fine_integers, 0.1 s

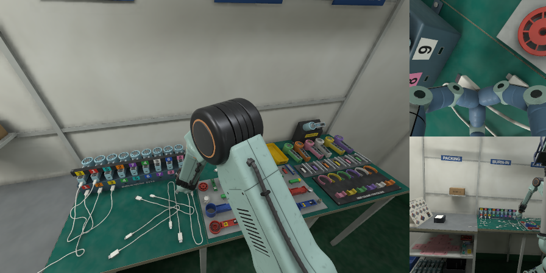R 545 21 53, 53 -10 -84, -82 17 -54, 0, tips 0 -6 132, 8 4 133, -8 4 133. Base. Camera 51 169 731, 71 -38 -59, -47 -88 0
54499,2055,5297,-17183,20994,-6135,8,0,-634,13171,755,377,13328,-832,426,13283,0,0,0

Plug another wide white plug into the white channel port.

54322,1909,6902,-16988,21114,-6289,0,0,-254,12950,-22,-5,12806,-163,144,12836,-7,7,1
